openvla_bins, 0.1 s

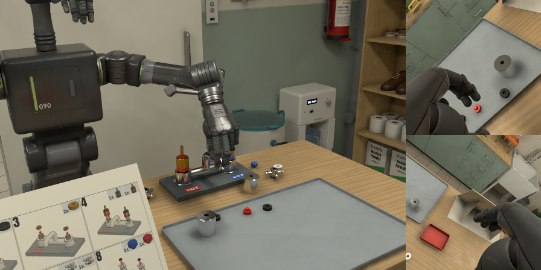R -280 -276 966, 3 94 34, 47 29 -84, 96, tips 15 -12 123, 21 106 124, 4 106 125, -13 107 122, -28 104 102. L 34 60 1055, 4 94 34, -32 -31 90, 42, tips 15 -19 124, 24 -75 125, 6 -76 125, -10 -40 66, -22 -39 59. Camera 1402, -4 -94 -34

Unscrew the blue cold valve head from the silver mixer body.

128 128 128 128 128 128 255 128 128 128 128 128 128 128 128 128 128 128 128 128 128 128 132 120 145 128 128 128 116 128 128 128 128 128 128 128 128 128 128 128 128 128 128 128
